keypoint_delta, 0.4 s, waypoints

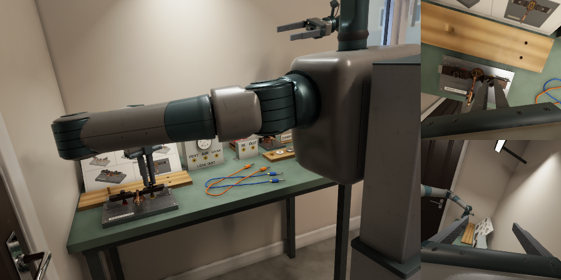R 319 -16 1249, -99 7 -14, -15 -28 95, 128. L -277 460 945, 0 100 0, 76 0 65, 17. Base. Camera 546, -3 32 95, 99 10 0

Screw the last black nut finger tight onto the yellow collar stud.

R500500500 L500502500492500470510500532 B500500500
